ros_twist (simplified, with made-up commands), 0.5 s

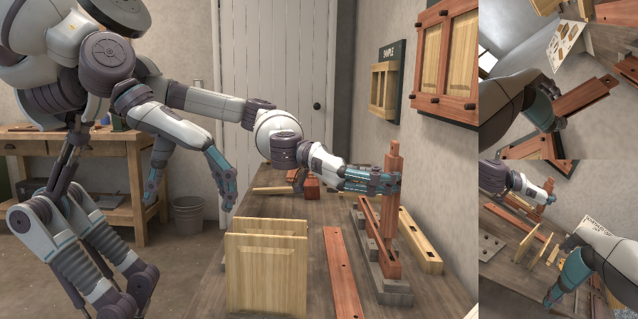R 512 -489 271, 0 0 -100, 100 0 0, 119, tips 21 -14 152, 30 130 154, 6 130 155. L 880 -295 260, 100 -3 -5, 3 100 -1, 43, tips 22 -25 153, 34 -89 155, 9 -89 154. Base. Camera 709 -1045 466, -18 96 -22, 98 18 -2

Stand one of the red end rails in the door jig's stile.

right_twist: {linear: {x: 0.000, y: 0.000, z: 0.000}, angular: {x: 0.00, y: 0.00, z: 0.00}}
right_gripper: {position: 0.119}
right_thumb: {thumb_x: 0.000, thumb_y: 0.000, thumb_z: 0.000}
right_index: {index_x: 0.000, index_y: 0.000, index_z: 0.000}
right_middle: {middle_x: 0.000, middle_y: 0.000, middle_z: 0.000}
left_twist: {linear: {x: 0.001, y: 0.001, z: -0.002}, angular: {x: 0.00, y: 0.00, z: -0.01}}
left_gripper: {position: 0.028}
left_thumb: {thumb_x: 0.000, thumb_y: 0.000, thumb_z: 0.000}
left_index: {index_x: 0.000, index_y: 0.000, index_z: 0.000}
left_middle: {middle_x: 0.000, middle_y: 0.000, middle_z: 0.000}
cmd_vel: {linear: {x: 0.000, y: 0.000}, angular: {z: 0.000}}
